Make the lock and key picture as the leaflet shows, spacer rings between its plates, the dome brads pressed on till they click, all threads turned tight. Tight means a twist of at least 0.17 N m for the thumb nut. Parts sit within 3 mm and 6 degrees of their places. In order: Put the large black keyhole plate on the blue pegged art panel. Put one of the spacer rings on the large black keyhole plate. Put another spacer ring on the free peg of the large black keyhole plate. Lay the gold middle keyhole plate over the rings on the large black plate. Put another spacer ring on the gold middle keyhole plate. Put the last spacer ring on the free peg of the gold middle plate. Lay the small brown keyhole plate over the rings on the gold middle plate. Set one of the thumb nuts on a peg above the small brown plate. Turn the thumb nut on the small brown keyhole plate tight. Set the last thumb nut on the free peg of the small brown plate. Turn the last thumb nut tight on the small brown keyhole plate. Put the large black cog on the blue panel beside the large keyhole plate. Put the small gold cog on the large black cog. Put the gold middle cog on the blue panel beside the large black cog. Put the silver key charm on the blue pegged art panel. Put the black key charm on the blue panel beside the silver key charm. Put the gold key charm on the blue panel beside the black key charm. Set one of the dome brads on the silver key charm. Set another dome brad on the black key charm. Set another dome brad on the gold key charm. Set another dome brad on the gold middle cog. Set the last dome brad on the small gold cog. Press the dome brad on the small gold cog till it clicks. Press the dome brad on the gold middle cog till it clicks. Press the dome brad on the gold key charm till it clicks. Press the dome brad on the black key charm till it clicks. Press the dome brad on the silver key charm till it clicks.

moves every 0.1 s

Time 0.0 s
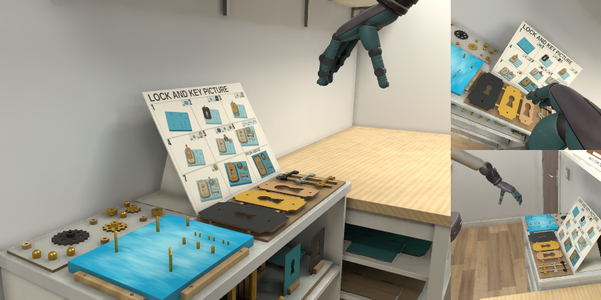C513 R556514444500600500426500567096t515488623i521606624m504606625r487607622l472604602e649413408

R501499500
B502502501
B506509503
B511518505
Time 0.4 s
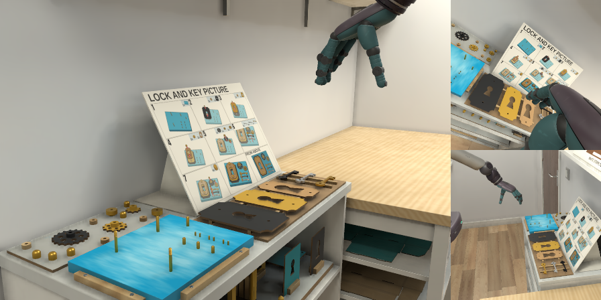C513 R554513443500600500425500567096t515488623i521606624m504606625r487607622l472604602e648413408

B517528507
R498501499 B523536510
B528543512
B531548514
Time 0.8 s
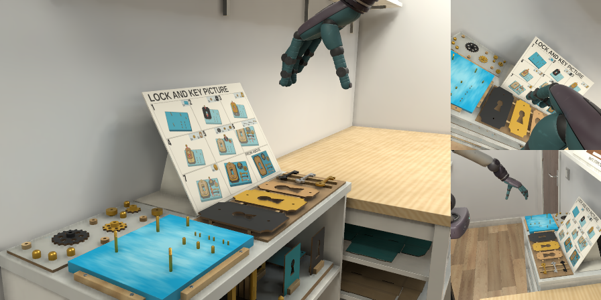C513 R534514435500600500423500564096t515488623i521606624m504606625r487607622l472604602e631413403

B533553515
B535557517
B537559517
B537558517
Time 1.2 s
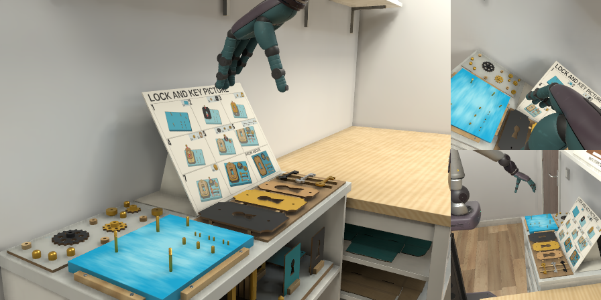C513 R508514422500600500421500561096t515488623i521606624m504606625r487607622l472604602e604413393

B536557516
B534554515
B531550514
B527544513
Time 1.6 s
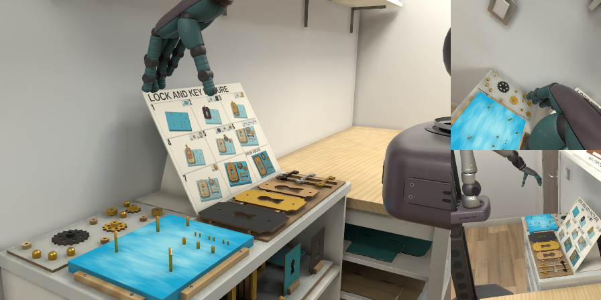C513 R481514407500600500418500557096t515488623i521606624m504606625r487607622l472604602e578413383

B523537511
B519529509
B514521506
B508511503
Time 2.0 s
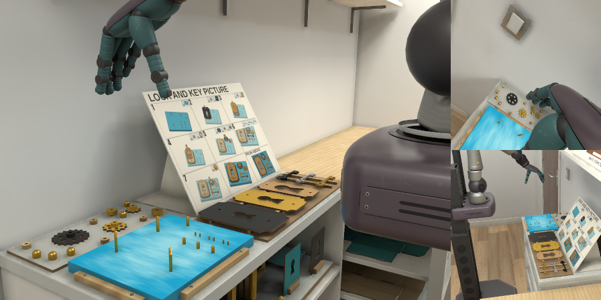C513 R465514398500600500416500555096t515488623i521606624m504606625r487607622l472604602e564413376

hold
hold
hold
hold
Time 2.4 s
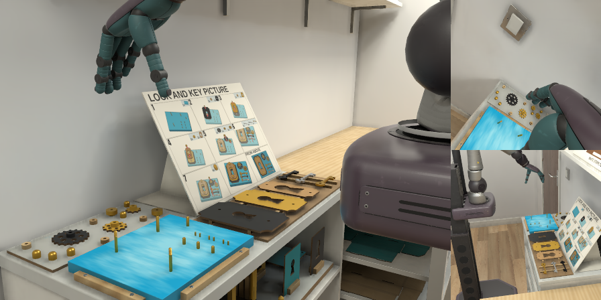C513 R465514398500600500416500555096t515488623i521606624m504606625r487607622l472604602e563413376

hold
hold
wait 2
Rr500499500
Ri501500500m501500500r500482501l500495503
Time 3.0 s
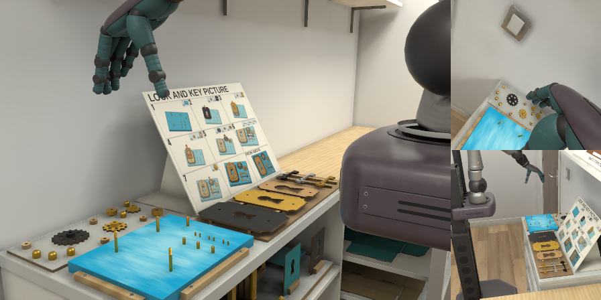C513 R465514398500600500416500555096t515488623i521606624m504606625r487606622l472604602e563413376

Ri502500500r501452490l503467506
Ri502500500m502500500r502438461l507440489
Rr502457450l507443460
Rl502472455
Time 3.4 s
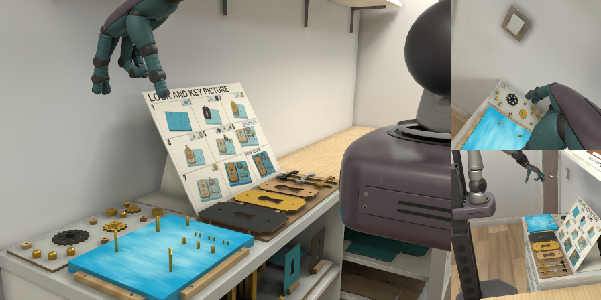C513 R465514398500600500416500555096t515488623i523605624m506606625r489542586l478543591e563413376

Rr501498481
Rl500503491
R502500501t500504501i500494501m500495500r500500495l501500496
R505506506500495500500t500512501i500485501m500488500
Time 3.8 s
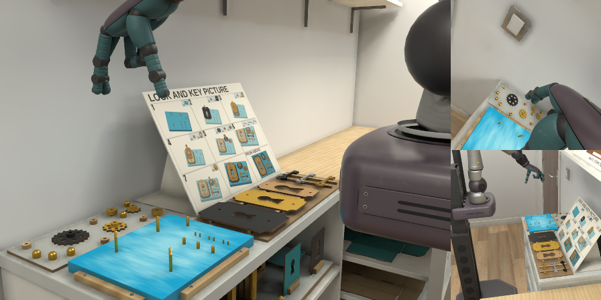C513 R465514398500600500416500555096t515489623i523604625m506605625r490540567l478540562e563413376

R509514512500490500500t500512501i501486501m500488500
R511519517500487500500t500513500i501489500m500488500
R512520518500486500500t500512500i500489500m500488500
R512519518500487501500t500513500i500489500m500488500
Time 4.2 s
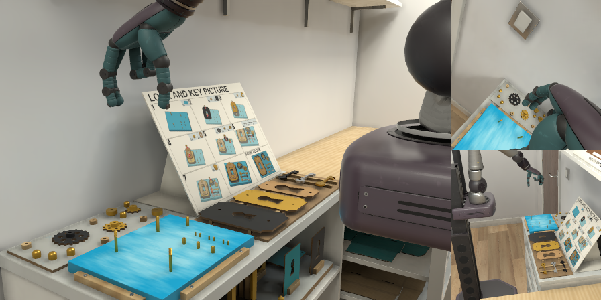C513 R468519402501600500411501545067t515505624i524586626m506589625r490540566l479539560e562413376

R512519518500487501500t500504500i499500500m500499500
R512519518500487501500t501515499i500495500m500494499r500500498l500500498
R512519519500487500500t500503500i500497500m500495500r501500500l500500499e493502520
R512519519500487501500t500502500m500495500r500500501e494502527
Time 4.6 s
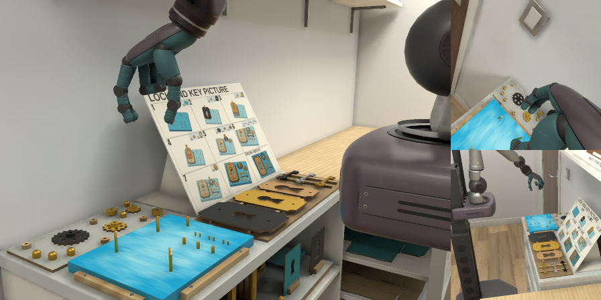C513 R471525407500600500405500532047t516518624i524579626m506581625r490540565l479539559e559413379

R512519519500486501500t500507499i500495499m500496499r500500501
R512519519500486501500t499499500i500500499m500499500
R512518519501486501500i500501500e501506541
R512519519500485501500e503509545
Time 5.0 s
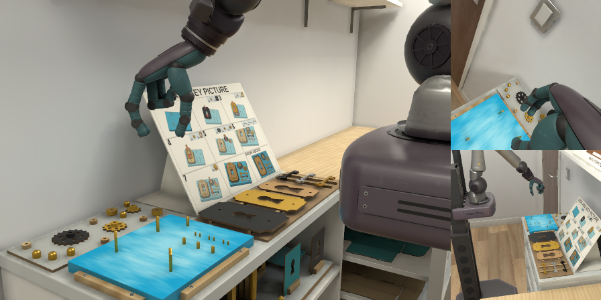C513 R474531412500600500402500518045t515518624i524578625m506578625r490540566l478539559e558415391

R516527525500480501500e506516561
R521536533500474501500t500499500e511526579
R525544541500469501500e513536588
R528549545500465502500e512543586
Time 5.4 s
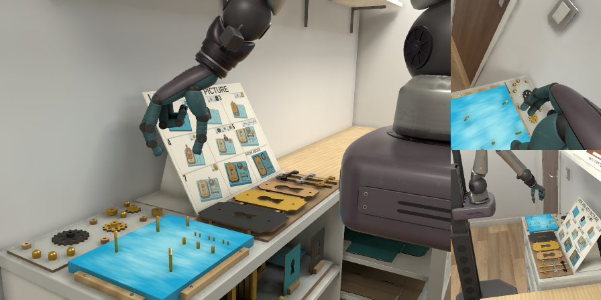C513 R480541421500600500400500493048t515516624i524578625m506578625r490540566l478539559e560421412

R529552546500463502500
R531554546500463501500
R531555546500462501500
R532555547500463500500
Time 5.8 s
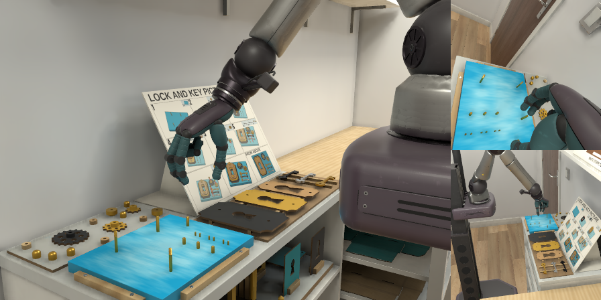C513 R488558436499600499411498455048t515515624i524578625m506578625r490540566l478539559e562436435

R532554546500463500500
R531552544500465500500
R527545537500470500500
R521535529500476499500
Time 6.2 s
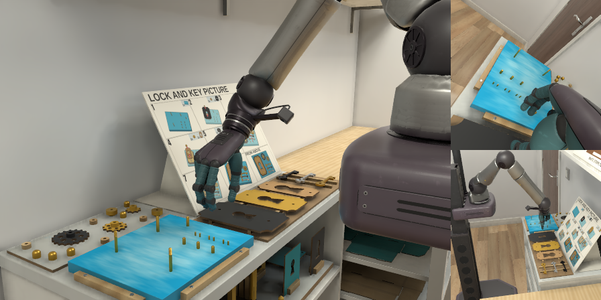C513 R496572449498600498431498427048t515515624i524578625m506578625r490540566l478539559e560453449

R513522518500485499500
R507511509
hold
R501501500501499500500
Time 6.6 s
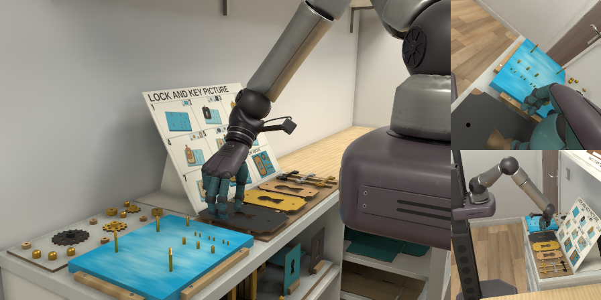C513 R501580455499600498445498417048t515515624i524578625m506578625r490540566l478539559e558459452

hold
hold
R500499499
hold
hold
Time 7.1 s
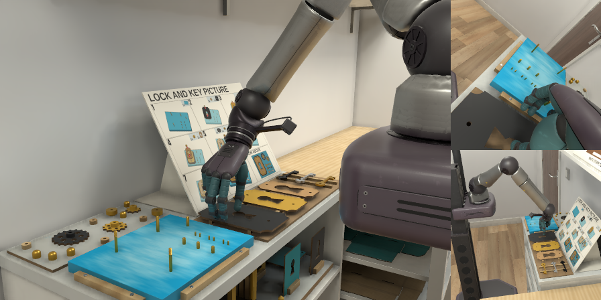C513 R501580455499600498445498417048t515515624i524578625m506578625r490540566l478539559e558459452

R501498499
hold
hold
hold
R500504498
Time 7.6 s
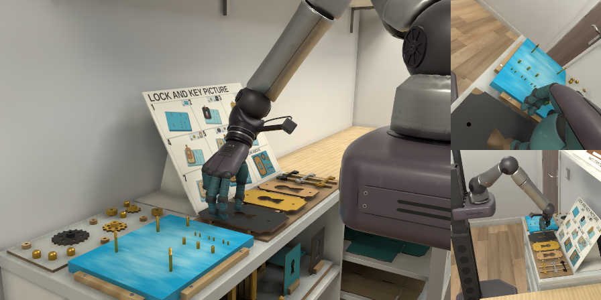C513 R501580455499600498445498417048t515515624i524578625m506578625r490540566l478539559e558459452

R500510497
R500513497
R501512498
R501508499
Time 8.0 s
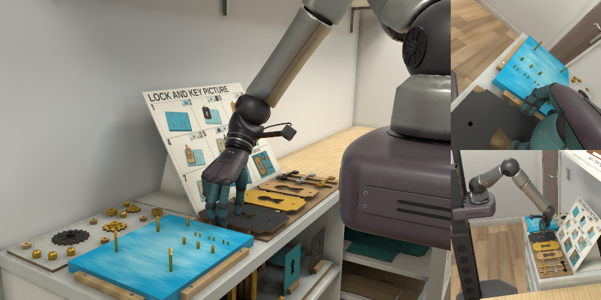C513 R501583454499600498445498417048t515515624i524578625m506578625r490540566l478539559e558461453

R501504499
hold
Rt500505500i500495500m500495500
hold
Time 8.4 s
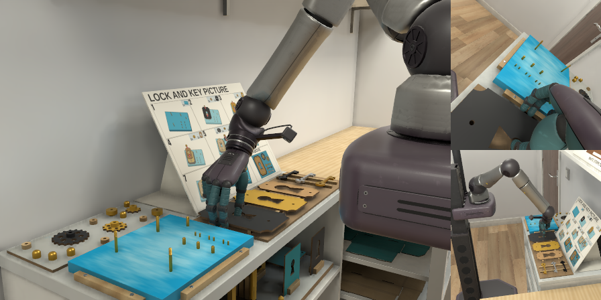C513 R501584454499600498445498417043t515517624i524575625m506575625r490540566l478539559e558462454

Rt500505500i500495500m500495500
Rt501500500i500499500m501500500
Rt501507499i500497499m500498499r500500499
Rt501514498i499494499m500495499r500500497l501500498
Rt501518497i499492499m499492498
Rr500500497l501501497
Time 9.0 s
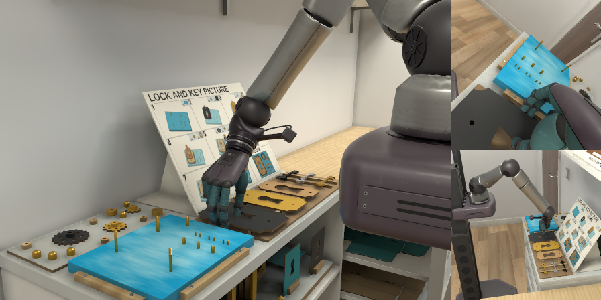C513 R501584454499600498445498417039t515520624i523574625m506574625r490540564l479539558e558462454

Rt501517496i499490498m500491497r500500497
Rr500500497l500500498
Rm500491498r500500497l500500498
Rr500500497l500500498
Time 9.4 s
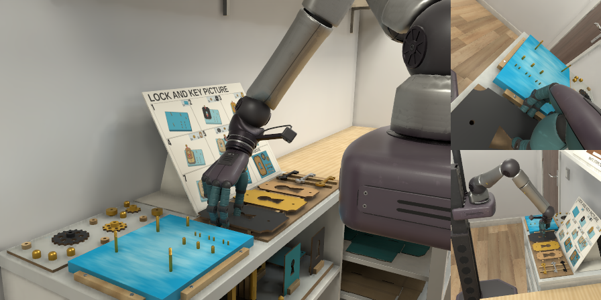C513 R501584454499600498445498417038t515520624i523573625m506573625r490540560l479540555e558462454

hold
Rr500501498l500501498
R500494499
R500487499
R498474496r499501499l500501499
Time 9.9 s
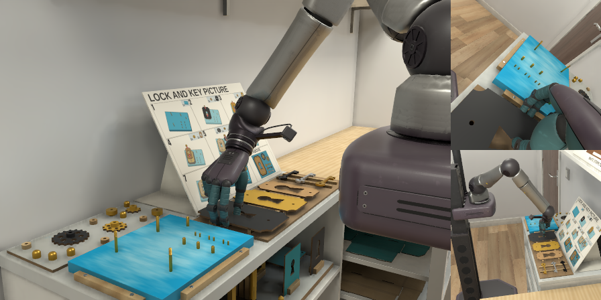C513 R501583454499600498445498417038t515520624i523573625m506573625r490541558l478541552e558461453

R495464492
R486462482
R477467470r500501499l500500499e487473481
R465478456
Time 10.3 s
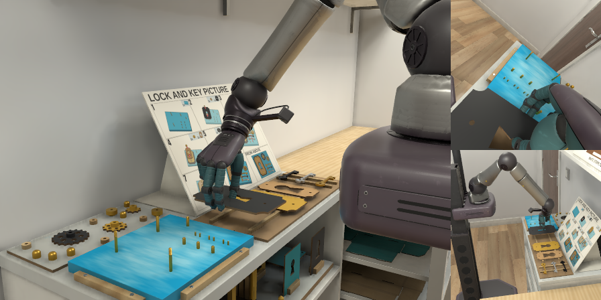C513 R497572450499600499445498417038t515520624i523573625m506573625r490542557l478542551e557453449

R456488445
R451495437
R449498434
R448499434
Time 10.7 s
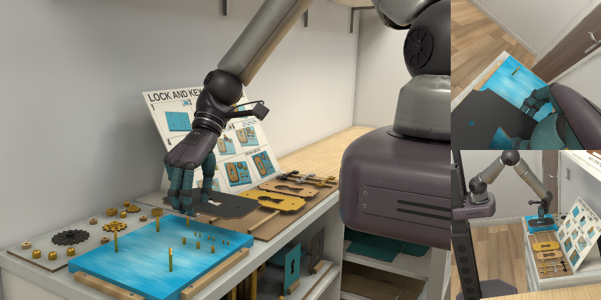C513 R483570432499600499445498417038t515520624i523573625m506573625r490542556l478542551e547449444

R448499434
R448499435
R451500437e454504480
R460503447
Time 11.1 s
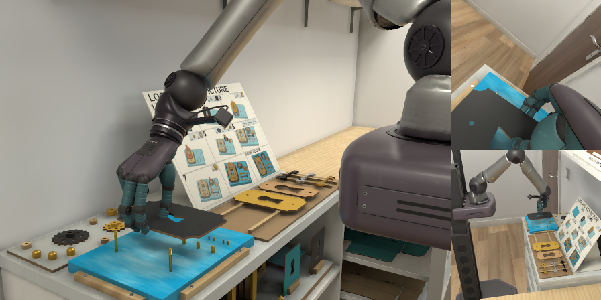C513 R466570412500600499445499417038t515520624i523573625m506573625r490542556l478542551e534450439

R470506460
R483505476
hold
hold
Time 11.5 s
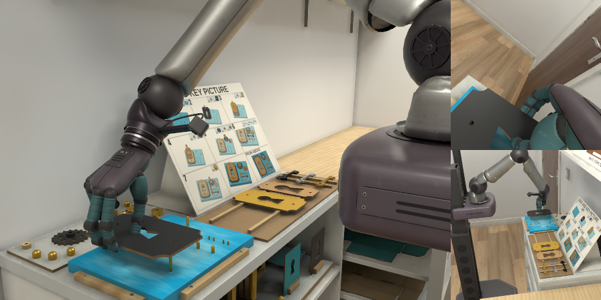C513 R458571402500600499445499417038t515520624i523573625m506573625r490542556l478542551e526452436

R500500499
hold
hold
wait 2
R502499501
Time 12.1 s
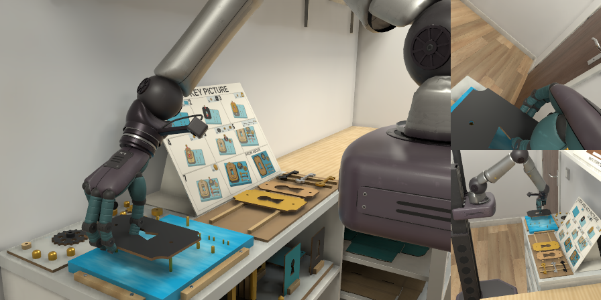C513 R458572402499600498445498417038t515520624i523573625m506573625r490542556l478542551e526452436

hold
hold
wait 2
R500502500
R499503500499500499500
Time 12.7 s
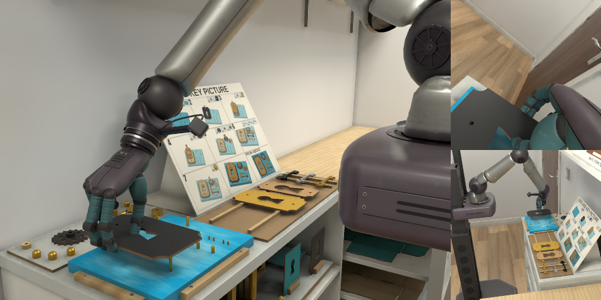C513 R458572402499600498445498417038t515520624i523573625m506573625r490542556l478542551e526452436

R499505500
R500506499
R501511499
R501515499
